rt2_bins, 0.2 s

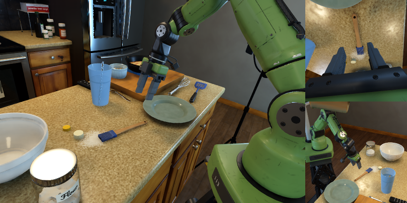R 253 -382 145, 27 11 -96, -49 87 -3, 51. Camera 380 218 443, -23 -85 -47, -97 19 13

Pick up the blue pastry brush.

0 144 132 102 138 118 129 117
